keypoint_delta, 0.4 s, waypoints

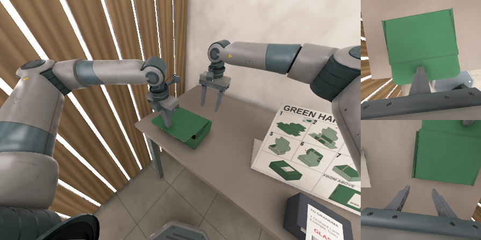R 154 376 522, 1 100 2, -79 0 62, 70. L -57 399 411, 9 99 11, 79 0 -62, 0. Base. Head 13 42. Camera 527, 0 67 74, 100 0 0

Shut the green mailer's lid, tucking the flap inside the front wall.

R429551528501500503501500503 L494526493500500500500500500 B500500500 E503497
